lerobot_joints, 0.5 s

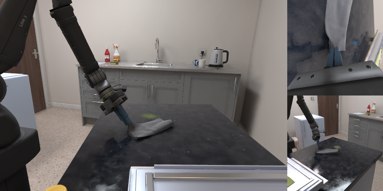R joints -57 35 120 -83 39 52, 363 267 41, 66 -13 -74, 72 -15 67, 2. Camera 578 -343 329, -23 94 -27, 97 24 2
{"j1.pos": -56.6, "j2.pos": 34.9, "j3.pos": 120.3, "j4.pos": -82.5, "j5.pos": 38.9, "j6.pos": 52.3, "grip.pos": 2}

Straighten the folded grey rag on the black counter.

{"j1.pos": -55.0, "j2.pos": 34.8, "j3.pos": 120.6, "j4.pos": -84.2, "j5.pos": 38.3, "j6.pos": 52.5, "grip.pos": 0}
